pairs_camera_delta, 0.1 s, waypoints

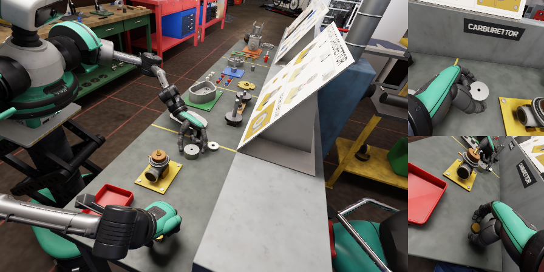R -115 237 526, -10 78 61, 48 -51 72, 34, tips 15 23 124, 24 72 125, 7 71 125, -10 41 63, -22 40 58. L -41 46 760, -9 99 -10, -100 -9 -3, 41, tips 15 -8 124, 15 -85 125, 6 -43 74, -10 -40 63, -22 -39 59. Camera 537, 9 -78 -62

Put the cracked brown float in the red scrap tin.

R: position x=+2 y=-2 z=+0 rotation rx=+0.7 ry=+0.5 rz=-0.2 grip=+1 thumb thumb_x=+0 thumb_y=-1 thumb_z=+0 index index_x=+0 index_y=-1 index_z=+0 middle middle_x=+0 middle_y=+0 middle_z=+0 ring ring_x=+0 ring_y=+0 ring_z=+3 little little_x=+1 little_y=+0 little_z=+1 | L: position x=+5 y=-43 z=-34 rotation rx=+0.0 ry=+0.1 rz=+0.0 grip=+1 thumb thumb_x=+0 thumb_y=+0 thumb_z=+0 index index_x=+0 index_y=+0 index_z=+0 middle middle_x=+0 middle_y=+0 middle_z=+0 ring ring_x=+0 ring_y=+0 ring_z=+2 little little_x=+0 little_y=+0 little_z=+0
